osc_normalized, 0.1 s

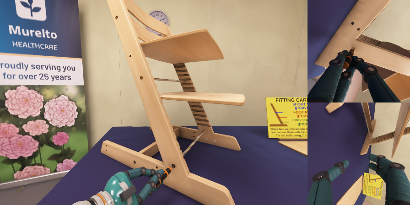R 484 -388 222, 83 25 -49, 47 15 87, 46, tips 0 -32 145, 12 31 147, -12 32 146. L 540 42 115, 83 -55 -6, 39 51 76, 0, tips 0 -10 147, 12 -35 158, -12 -12 156. Base. Head 5 7. Camera 199 9 363, 99 9 -13, 9 -100 0

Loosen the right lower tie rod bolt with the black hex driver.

[0.000, 0.000, 0.000, 0.000, 0.000, 0.000, 0.27, 0.000, 0.000, 0.000, 0.000, 0.000, 0.000, 0.000, 0.000, 0.000, 0.001, 0.002, -0.003, -0.039, 0.011, 0.002, 1.00, 0.000, 0.000, 0.000, 0.000, 0.000, 0.000, 0.000, -0.006, 0.000, 0.000, 0.000, 0.000, 0.000, 0.000]
